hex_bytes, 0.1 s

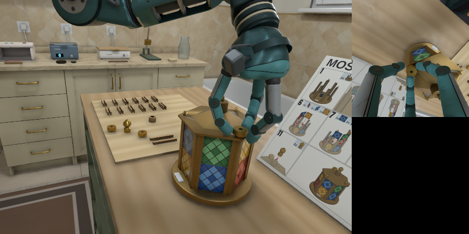R 124 164 357, -1 100 0, -43 0 90, 30, tips 0 -24 152, 20 12 152, -21 12 152. Base. Camera 324, 3 39 92, 100 -7 0

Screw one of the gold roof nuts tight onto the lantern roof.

8067FA7FB8157F2636CBA800800800800800800800800800800800800
